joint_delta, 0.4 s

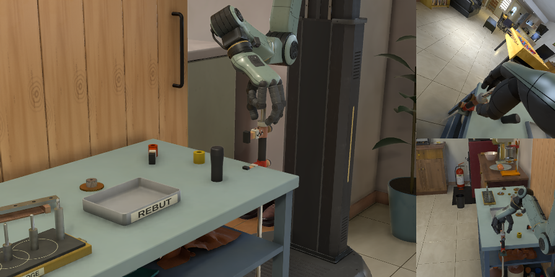R joints -9 10 104 35 -99 -61, 509 192 127, 0 0 -100, 16 99 0, 42, tips 20 25 148, 31 87 150, 8 87 150, -14 48 79. Torso joints 732. Camera 1701 1033 482, -73 -63 -28, -65 76 1

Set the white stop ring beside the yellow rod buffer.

R500495485498516489486t499506500i500491500m500491500
